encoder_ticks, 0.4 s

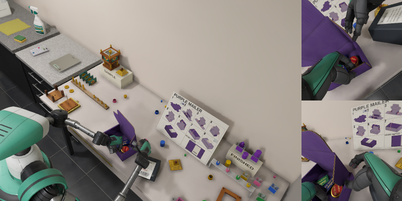R joints 44 38 -30 87 79 -52 28, 606 -124 954, -5 76 -65, 100 8 1, 45, tips 15 17 125, 23 77 126, 6 78 126, -10 40 66, -22 40 59. L joints 66 15 -73 99 27 -92 74, 500 -54 902, -1 -1 -100, -100 -3 1, 0, tips 16 -40 124, 25 -52 125, 7 -52 125, -10 -43 56, -22 -42 51. Torso joints 261. Base. Camera 48 -853 2267, 46 53 -71, 79 -62 5
2544,2483,1703,3040,2944,1451,2370,45,15,17,125,23,77,126,6,78,126,-10,40,66,-22,40,59,2799,2216,1222,3170,2351,997,2885,0,16,-40,124,25,-52,125,7,-52,125,-10,-43,56,-22,-42,51,261,0,0,2048

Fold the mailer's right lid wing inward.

2555,2472,1702,3047,2940,1446,2397,44,15,19,125,23,75,126,6,76,125,-10,41,66,-21,40,59,2796,2215,1220,3166,2351,1001,2886,0,23,-75,105,20,-37,117,4,-36,116,-10,-43,56,-21,-42,51,261,0,0,2048
